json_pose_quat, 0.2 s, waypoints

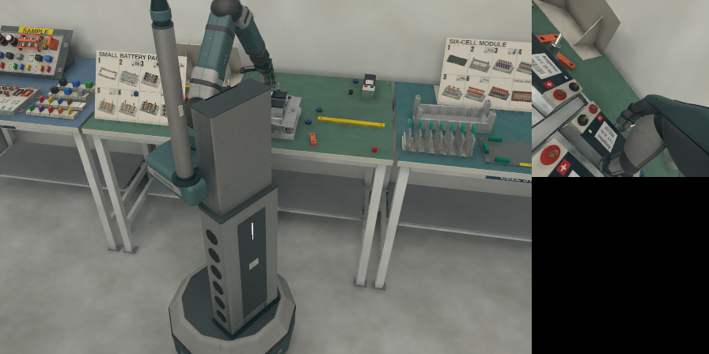R 276 -528 966, -13 -9 -99, 55 -83 0, 61, tips 15 9 125, 21 85 125, 4 85 125. Base. Camera -1021 772 1947, 56 -55 -63, -71 -71 -1
{"arm": {"position": [0.276, -0.528, 0.966], "rotation": [0.023, 0.954, 0.289, -0.077], "gripper": 0.061, "thumb": [0.015, 0.009, 0.125], "index": [0.021, 0.085, 0.125], "middle": [0.004, 0.085, 0.125]}, "base": [0.000, 0.000, 0.000]}

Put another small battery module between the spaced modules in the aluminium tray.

{"arm": {"position": [0.267, -0.505, 0.999], "rotation": [0.022, 0.955, 0.287, -0.076], "gripper": 0.071, "thumb": [0.015, 0.004, 0.124], "index": [0.021, 0.090, 0.125], "middle": [0.004, 0.090, 0.125]}}
